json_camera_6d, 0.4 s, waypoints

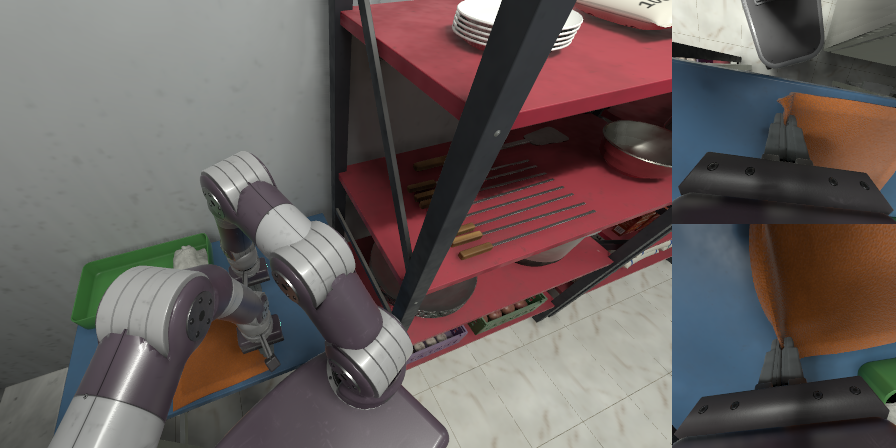R -231 198 838, 0 68 73, -94 25 -24, 5. L -174 320 734, 0 69 73, -94 25 -24, 5. Base. Camera 1622, 0 -65 -76
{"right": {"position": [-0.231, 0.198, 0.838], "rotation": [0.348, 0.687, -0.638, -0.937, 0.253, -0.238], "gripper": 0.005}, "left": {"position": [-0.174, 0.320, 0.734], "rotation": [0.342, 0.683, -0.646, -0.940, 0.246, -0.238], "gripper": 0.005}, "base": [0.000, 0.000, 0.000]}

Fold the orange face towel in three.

{"right": {"position": [-0.226, 0.179, 0.819], "rotation": [0.344, 0.687, -0.641, -0.935, 0.317, -0.162], "gripper": 0.000}, "left": {"position": [-0.170, 0.301, 0.715], "rotation": [0.336, 0.678, -0.654, -0.937, 0.313, -0.156], "gripper": 0.000}, "base": [0.000, 0.000, 0.000]}
